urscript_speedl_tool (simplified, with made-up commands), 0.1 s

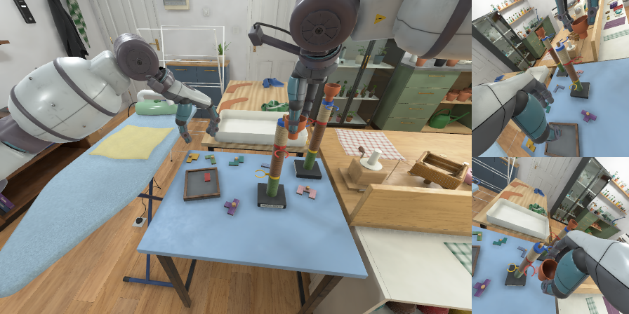R 154 215 430, 0 100 -1, 46 1 89, 43, tips 21 26 153, 33 91 155, 9 89 154. L -113 299 507, 0 100 -1, -80 -1 -60, 58, tips 22 -19 153, 33 -98 154, 9 -97 154. Head 18 38. Camera 1388, 0 61 79, 100 0 0

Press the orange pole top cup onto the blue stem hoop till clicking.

right: speedl(in_tool([0.094, 0.183, -0.097, 0.00, 0.00, 0.00]), a=5)
right: rq_move(194)
right: set_thumb([0.000, 0.000, 0.000])
right: set_index([0.000, 0.000, 0.000])
right: set_middle([0.000, 0.000, 0.000])
left: speedl(in_tool([0.000, 0.000, 0.000, 0.00, 0.00, 0.00]), a=5)
left: rq_move(131)
left: set_thumb([0.000, 0.000, 0.000])
left: set_index([0.000, 0.000, 0.000])
left: set_middle([0.000, 0.000, 0.000])
set_head([0.00, 0.00])
